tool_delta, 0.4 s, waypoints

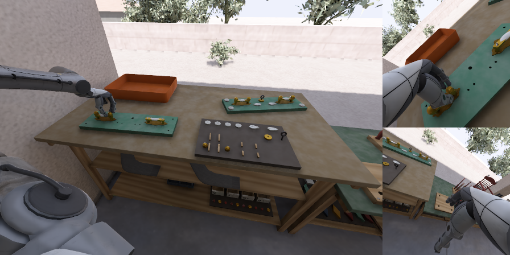R 613 227 83, 0 100 0, 49 0 87, 104, tips 9 -10 133, 25 112 135, 7 113 135, -11 113 131. L -412 415 639, -1 100 -1, -34 -1 -94, 23, tips 15 -31 135, 26 -69 135, 7 -70 135, -11 -44 70. Base. Head 29 39. Camera 482, 0 63 78, 100 0 0

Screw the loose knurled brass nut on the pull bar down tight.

R500500500500500500500 L503499499501501436501t500500500i500499500m500500500r500500501 B500500500 E499500
